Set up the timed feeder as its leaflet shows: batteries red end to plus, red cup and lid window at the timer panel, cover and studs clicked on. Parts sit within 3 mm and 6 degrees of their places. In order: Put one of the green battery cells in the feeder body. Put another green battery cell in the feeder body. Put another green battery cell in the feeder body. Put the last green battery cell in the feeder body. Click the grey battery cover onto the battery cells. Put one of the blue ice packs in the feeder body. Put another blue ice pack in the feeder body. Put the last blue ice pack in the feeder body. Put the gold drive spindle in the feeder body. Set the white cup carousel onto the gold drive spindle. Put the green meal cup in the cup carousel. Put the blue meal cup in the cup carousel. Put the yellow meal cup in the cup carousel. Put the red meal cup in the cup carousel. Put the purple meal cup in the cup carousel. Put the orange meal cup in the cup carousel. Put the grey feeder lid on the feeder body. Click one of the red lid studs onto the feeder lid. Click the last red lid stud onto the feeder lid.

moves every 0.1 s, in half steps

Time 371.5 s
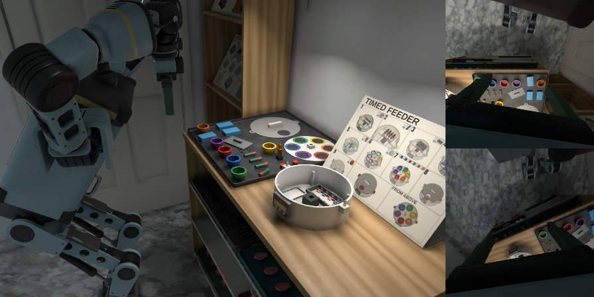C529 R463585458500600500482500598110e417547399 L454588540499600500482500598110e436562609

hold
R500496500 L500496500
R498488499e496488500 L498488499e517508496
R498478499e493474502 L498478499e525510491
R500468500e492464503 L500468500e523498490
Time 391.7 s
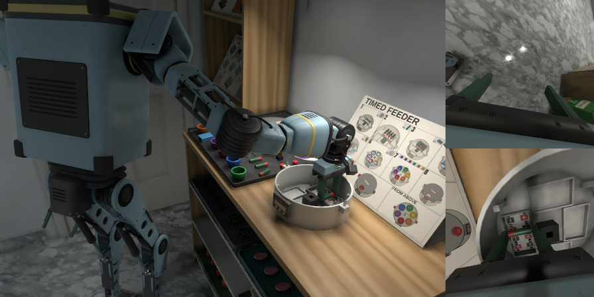C529 R579661462501600501414502449056e508593433 L318755528462576447409459506110e327637558

R501500498
hold
R500498500
R499482502
R499460502
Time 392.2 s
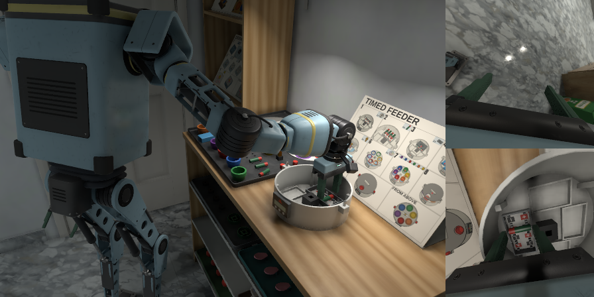C529 R579659462501600501414501450052e508592433 L318755528462576447409459506110e327637558

R499434502
R496414505
R485408522
R470416542502502501503
R452444561
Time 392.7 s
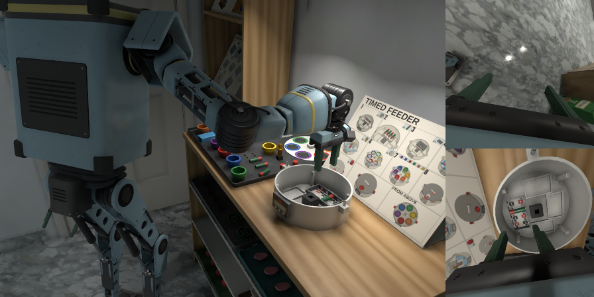C529 R574637468502600502413502450055e507587429 L318755528462576448409459506110e327637558

R441472573499504502504e495500496
R434492581497504501500e498502499
R433504583499504502500
R433508583499504502500
R432508585500504500504
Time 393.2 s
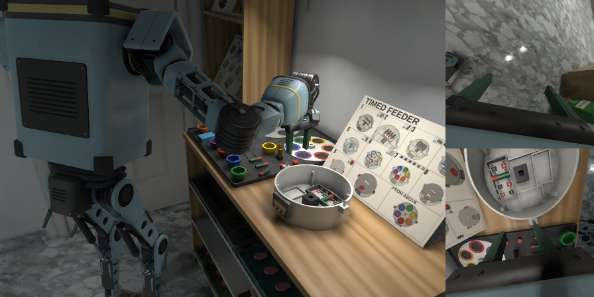C529 R556635490501600500412501453060e507588430 L318755528462576447409459506110e327637558

R432510585500504500500
R432510585
R433510583499504502500
R433512583499504502503
R436520580
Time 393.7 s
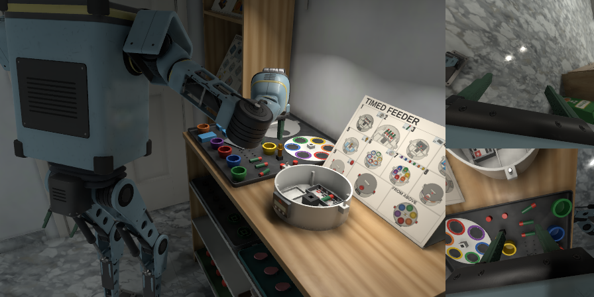C529 R537638513501600499410500456063e515589438 L318755528462576447409459506110e327637558

R443532574502502501500
R456546558502504501500
R466558543
R482560523500502500500
R494552509
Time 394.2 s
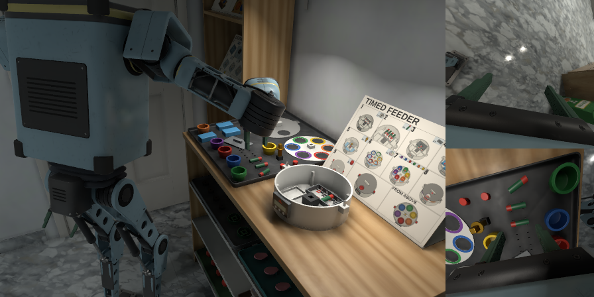C529 R528651524500600499409500458063e524586448 L318755528462576447409459506110e327637558

R499538502
R500526500
R500512500
R500504500
hold
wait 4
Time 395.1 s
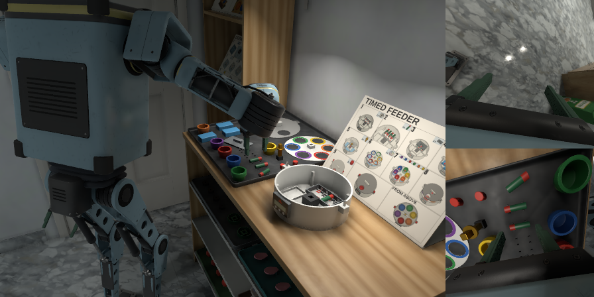C529 R528656525500600500409500458063e524588449 L318755528462576447409459506110e327637558

R500512500
R501522498
R503526499
R501526498
R500520500
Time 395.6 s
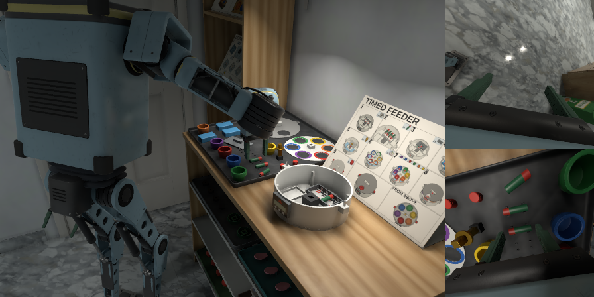C529 R528661524500600500409500458063e523589449 L318755528462576447409459506110e327637558

R500512500
R500506500
hold
hold
R500500500500502500481
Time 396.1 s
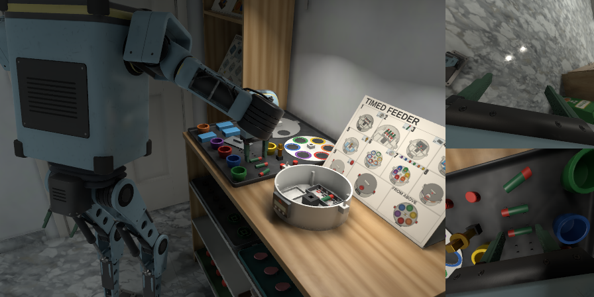C529 R528663525500600500409500458063e523590450 L318755528462576447409459506110e327637558

hold
hold
hold
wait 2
R500482500
R499462502
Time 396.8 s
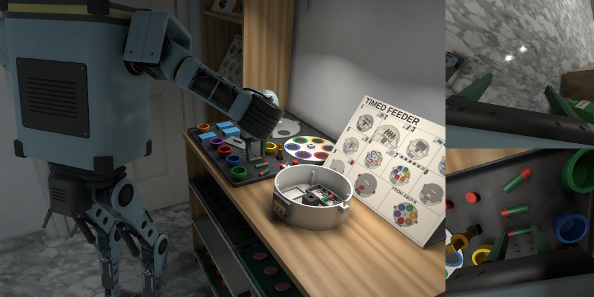C529 R528661525500600500409500459048e523589449 L318755528462576447409459506110e327637558

R499440502
R499424502
R499422502
R499426502500500500500
R499438502
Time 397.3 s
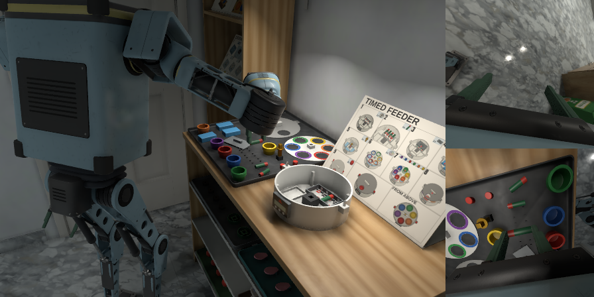C529 R528643525501600500409501459048e524585448 L318755528462576448409459506110e327637558

R497452501
R500466500
R500478500
R500490500
R500496500
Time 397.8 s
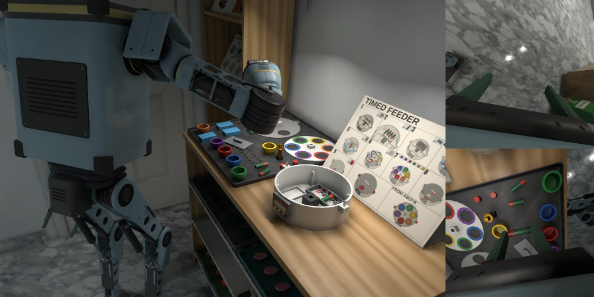C529 R528634525501600500409501459048e524584448 L318755528462576447409459506110e327637558

hold
hold
hold
B495495501
B487487501
R501502496502500501500 B480479500
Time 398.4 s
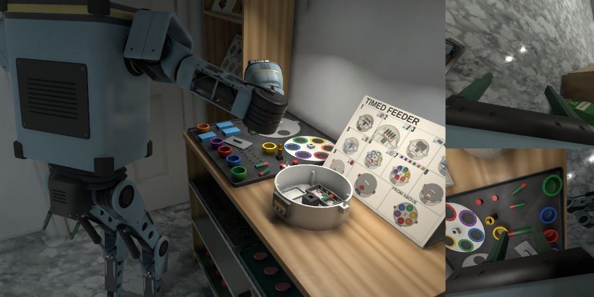C529 R530634521501600499409501459048e526584445 L320755523463576447409459506110e328637555

R503502493 B474474500
B471472500
B472472501
B476476501
R501500503 B483483500
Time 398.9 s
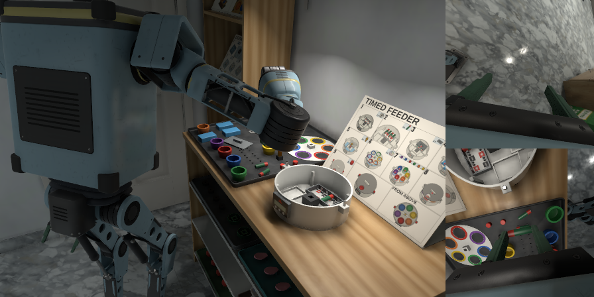C529 R538634502500600501409501459048e534585427 L329755504462576448409459506110e337637536

B492492500
hold
hold
hold
hold
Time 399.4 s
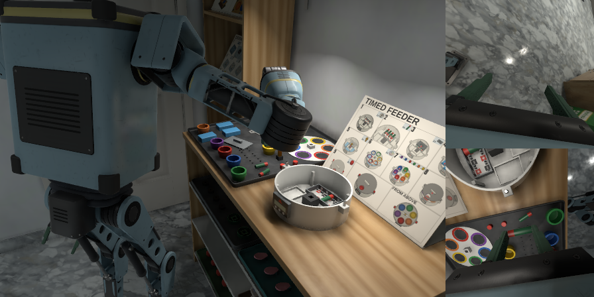C529 R539634501501600500409501459048e535585424 L329755504462576447409459506110e338637534

hold
hold
hold
R513500488
R533502472500498500500
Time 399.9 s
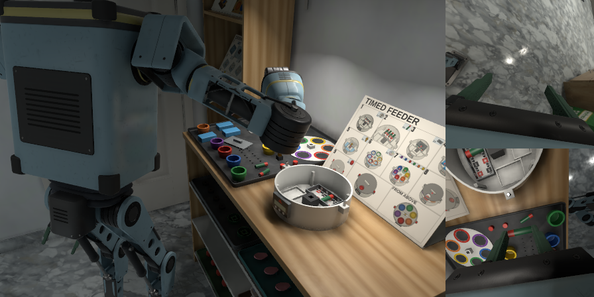C529 R541634499501600500409501458048e535585423 L329755503462576447409459506110e338637534

R553506454499494502500
R568506443499494502500
R577506436500494500500
R578506434500494500500
R574506437500494500500
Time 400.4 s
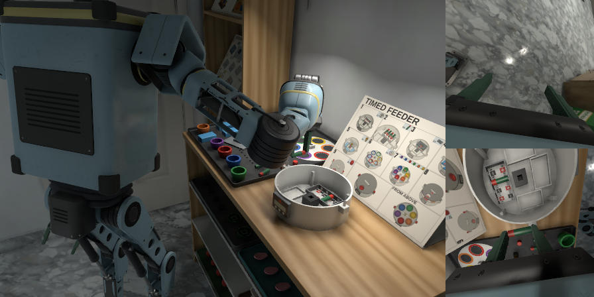C529 R560636483499600501412500453048e527589415 L329755503462576447409459506110e338637534

R567504445498494499500
R554502455499494497500
R542502465
R529502475500498500500
R519502484
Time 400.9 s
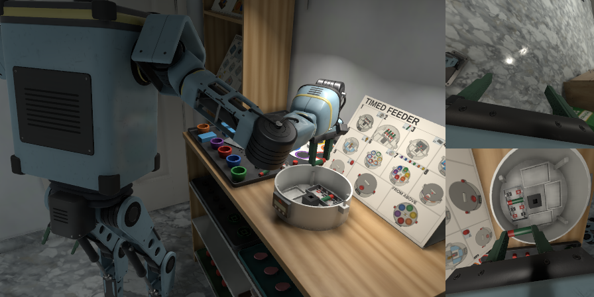C529 R572637473500600500413500450048e525589413 L329755503462576447409459506110e338637534

R509502493
R503500499
hold
hold
R500500500
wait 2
R497518497501500498500
R494538493503500497500
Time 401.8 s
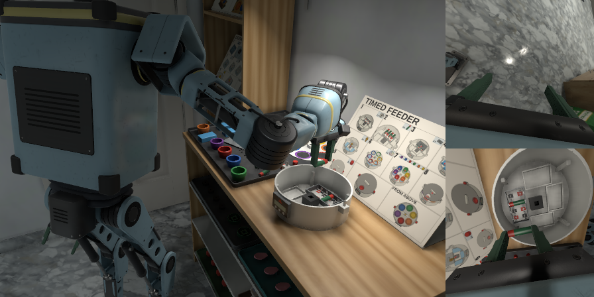C529 R573638472500600500413500450048e525589413 L329755503462576447409459506110e338637534

R496558494
R500568496e494510500
R501566498e496508500
R501554498
R501538498
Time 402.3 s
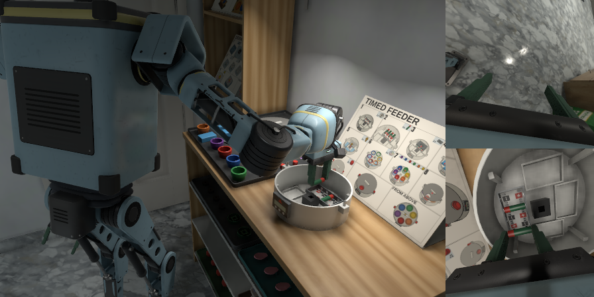C529 R572655472501600502413501450048e522593412 L329755503462576447409459506110e338637534

R500524500
R500512500
hold
R500500500
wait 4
R500502504
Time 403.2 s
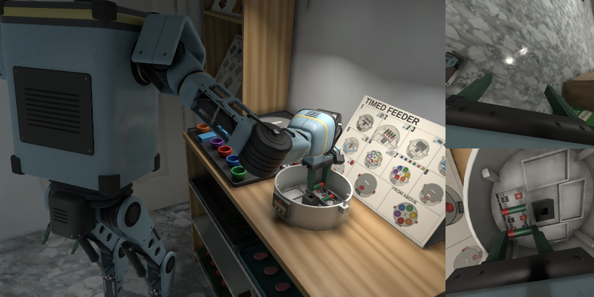C529 R572658472501600502413502450048e522594413 L329755503462576447409459506110e338637534

R500504506
R500508504
R499510502
R500512500
R501512498
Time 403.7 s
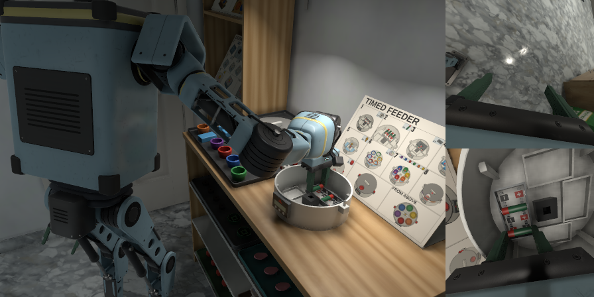C529 R572661473501600502413502450048e523594413 L329755503462576447409459506110e338637534

R501508498
hold
hold
R500500500499500502510
R500500500499500502504
hold
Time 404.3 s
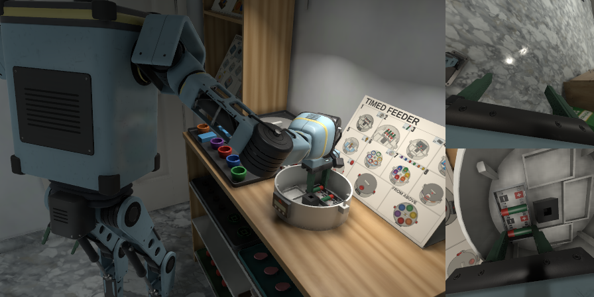C529 R573661472500600502413501450048e523594414 L329755503462576447409459506110e338637534

hold
hold
hold
R500498500
R499482502
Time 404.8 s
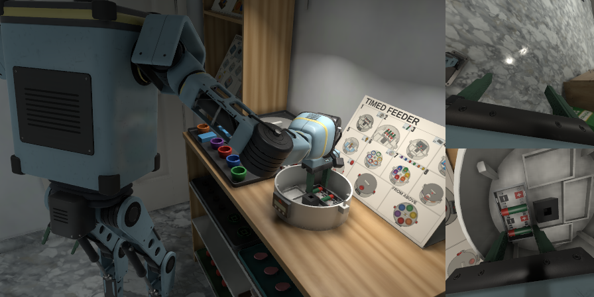C529 R573661472500600502413501450052e523594414 L329755503462576447409459506110e338637534

R499460502
R499432502
R495412507502500501500
R480410522502502501500
R463418539500502500504
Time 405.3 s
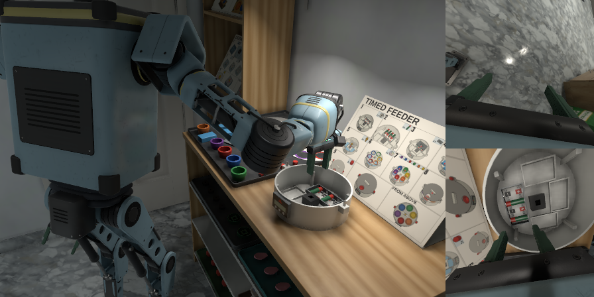C529 R571642474500600503413502450052e524591412 L329755503462576447409459506110e338637534

R447446559497504501500
R435474573497506501500
R429496577
R427506576500504500505
R426510578500506500500e541476544
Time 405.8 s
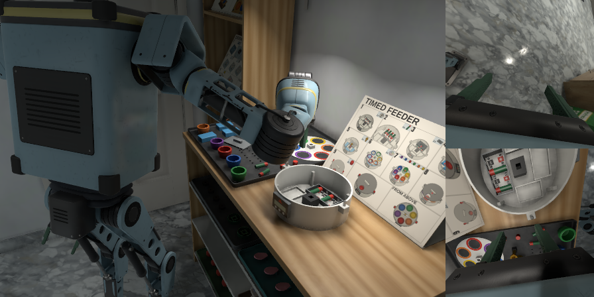C529 R553635493501600501411501454061e530588419 L329755503462576447409459506110e338637534

R428514579500506500500
R438520570500504500500
R446526560500504500500
R458528548500502500503
R473530530502502501500e532440549
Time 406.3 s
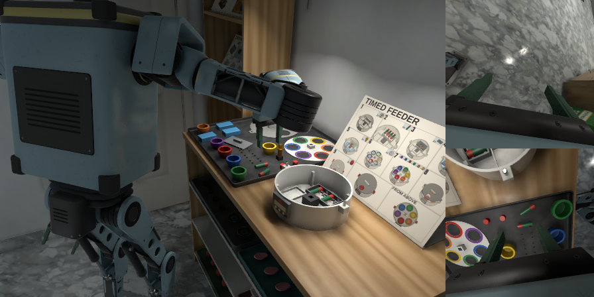C529 R537641510501600499410501457064e543575434 L329755503462576447409459506110e338637534

R484530519e518464535
R488532515501502503500e504512517
R489532513
R491542507500500500500
R494546504
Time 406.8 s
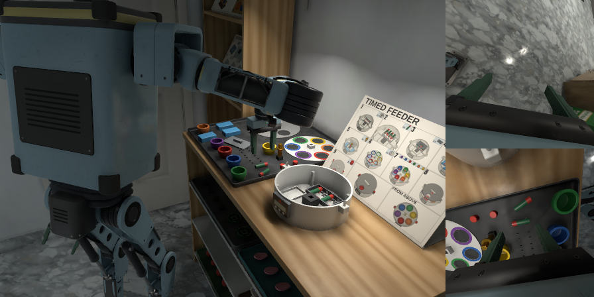C529 R533650514500600500409500458064e544579439 L329755503462576447409459506110e338637534

R499538502
R500524500
R500510500
R500504500
hold
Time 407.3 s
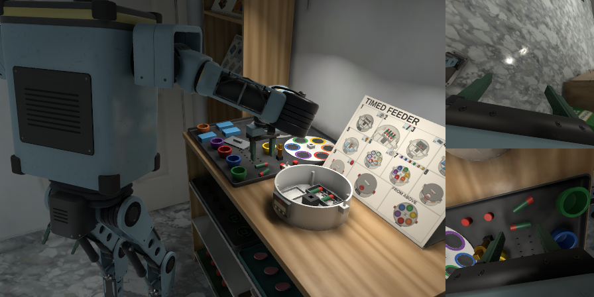C529 R532656514500600500409500458064e543584439 L329755503462576447409459506110e338637534

hold
hold
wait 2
R500510500
R498520499
R498524499
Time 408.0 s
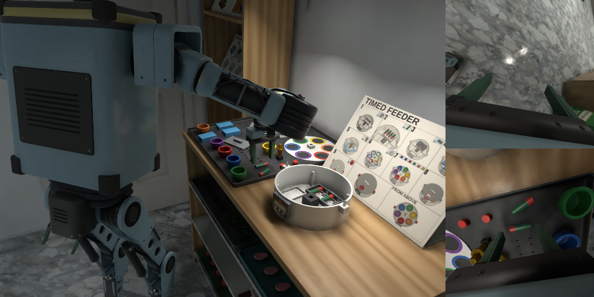C529 R532659514500600500409500458064e542586439 L329755503462576447409459506110e338637534

R498524499498502499500
R500520500
R501514498500500500500
R500506500
R500502500
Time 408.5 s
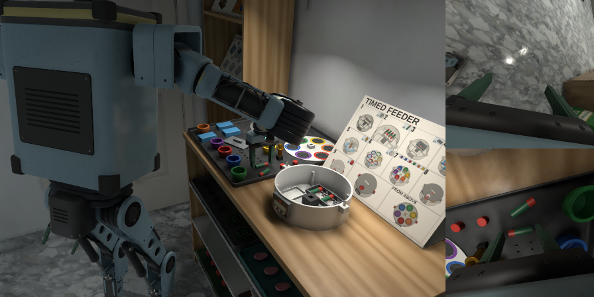C529 R532663514500600500409500459064e541589440 L329755503462576447409459506110e338637534

hold
R500500500500500500480
hold
hold
hold
hold
R500500500500500500496
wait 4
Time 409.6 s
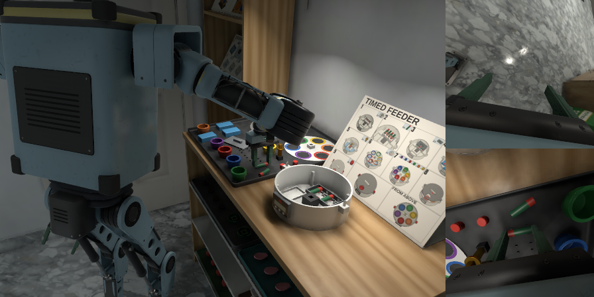C529 R532663514500600500409500459048e541589440 L329755503462576447409459506110e338637534

R500480500
R499458502
R499430502500502500500
R502414501500506500500
R508420501500518500500
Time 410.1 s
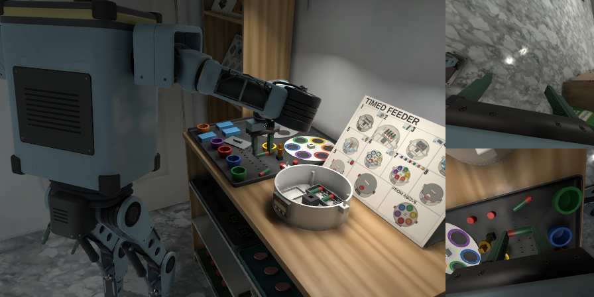C529 R532649514501600500408501461048e544578439 L329755503462576447409459506110e338637534

R512442498500530500500e512444498
R514462497500536500500e503476493
R515476495500536500500
R515484495500538500500
R515486495500538500500
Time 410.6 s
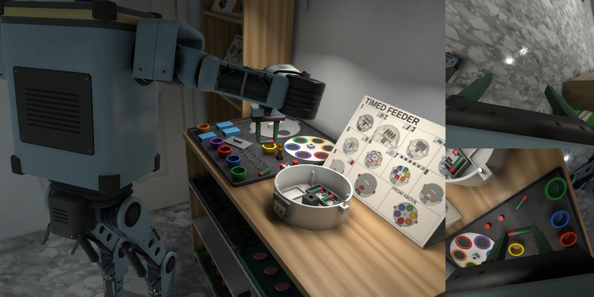C529 R536639513500600500400500492048e545573438 L329755503462576447409459506110e338637534

R516490493500536500500
R515492495500536500500
R515492495501538498500
R515494495501538498500
R515496495500536500500
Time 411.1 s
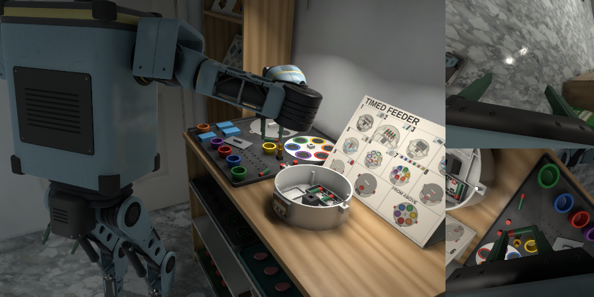C529 R540636512500600500404500528048e543578435 L329755503462576447409459506110e338637534

R515496495500536500500
R515496495500536500500
R514498493498538499500
R515498495501538498500
R515498495501536498500
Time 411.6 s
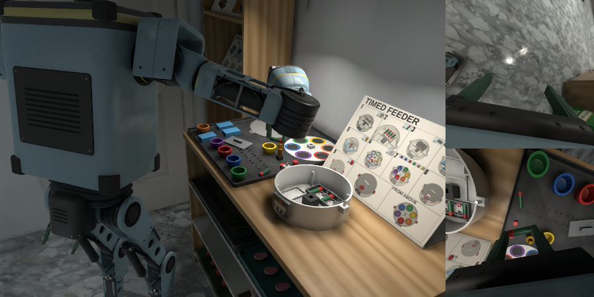C529 R544635510500600500419500559048e541582433 L329755503462576447409459506110e338637534

R515498495500536500500
R515498495500538500500
R515500495498538499500
R515502495499536497500
R515502495501536498500e497504497
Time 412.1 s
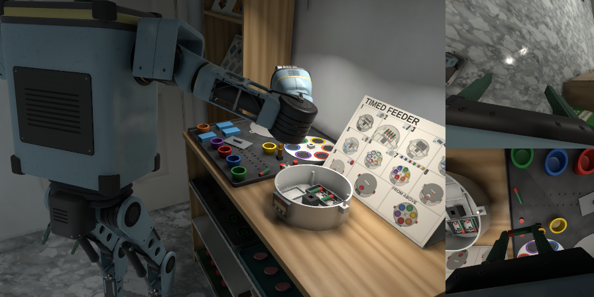C529 R549635509500600499445501583048e540584433 L329755503462576447409459506110e338637534

R515500495500536500500
R515500495500536500500
R515502495501538498500
R515502495501538498500
R516500493500536500500
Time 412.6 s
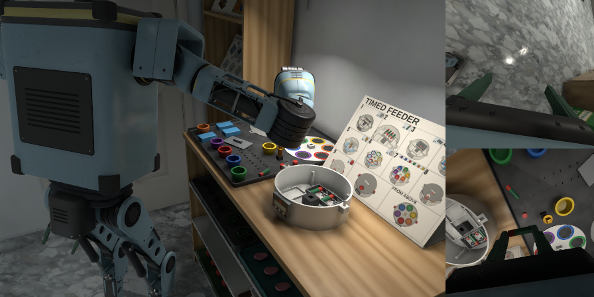C529 R553636508500600500478500597048e539587432 L329755503462576447409459506110e338637534

R516500493500536500500
R515502495501536498500
R515502495501536498500
R515502495500538500500
R515500495500538500500
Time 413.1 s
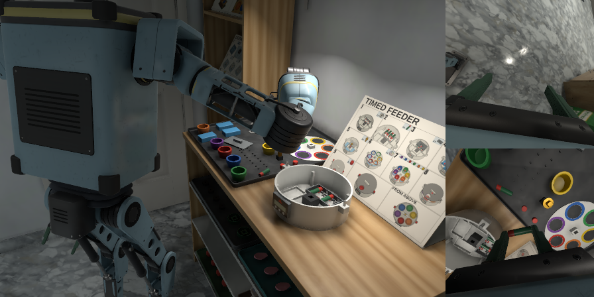C529 R557636506500600500513500599048e538590432 L329755503462576447409459506110e338637534

R515500495498536499500
R515502495498536499500
R515502495501538498500
R515502495501538498500e499500497
R515500495500536500500e503490497
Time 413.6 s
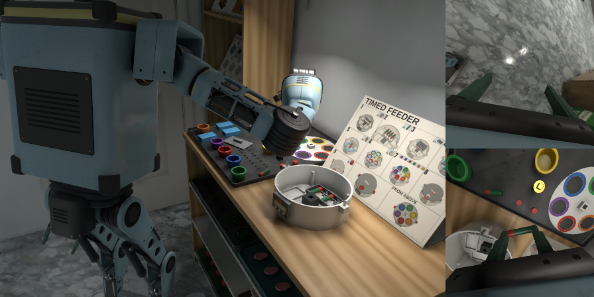C529 R561636505500600500547500588048e537591432 L329755503462576447409459506110e338637534

R513500494500532500500
R510502495500528500500
R510502497500524500500
R508500497501520498500
R505500498501514498500
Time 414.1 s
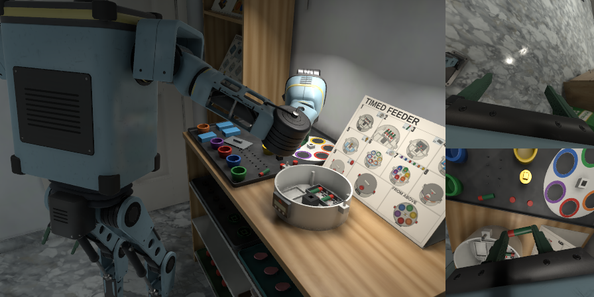C529 R564637504500600500568500574048e537592432 L329755503462576447409459506110e338637534

R503500499500508500500
hold
R502500501
hold
hold
